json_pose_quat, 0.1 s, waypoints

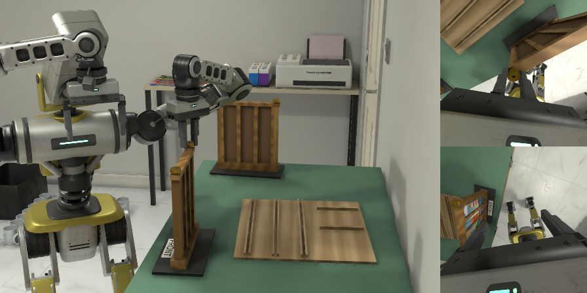R 339 30 375, 0 0 -100, 0 -100 0, 110. L 203 297 281, 0 0 -100, 33 -95 0, 25. Base. Camera 1708 -160 762, -90 33 -30, 34 94 -1
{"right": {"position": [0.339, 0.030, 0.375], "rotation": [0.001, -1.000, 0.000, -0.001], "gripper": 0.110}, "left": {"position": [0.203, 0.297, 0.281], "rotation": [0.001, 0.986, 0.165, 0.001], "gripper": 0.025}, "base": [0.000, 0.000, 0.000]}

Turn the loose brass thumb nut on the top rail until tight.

{"right": {"position": [0.340, 0.031, 0.374]}, "left": {"position": [0.204, 0.297, 0.281], "rotation": [0.001, 0.987, -0.158, 0.001], "gripper": 0.000}}
